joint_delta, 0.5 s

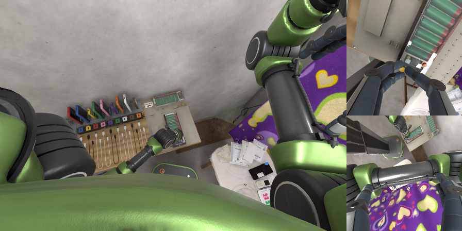R joints -3 76 129 -2 114 1, 270 -206 1622, 0 0 -100, 100 0 0, 126, tips 0 -75 146, 12 74 147, -12 74 147. L joints -37 -23 108 6 -45 170, 311 37 921, 0 1 -100, 71 -70 0, 0, tips 0 9 145, 12 -10 147, -12 -6 146. Torso joints 832. Base. Head 10 66. Camera 91 11 1814, 40 7 -91, 17 -99 0

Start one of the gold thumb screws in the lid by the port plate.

R500500500500500500500 L491494501501504504500t500496499i500507498m500502499 B500500500 E500500
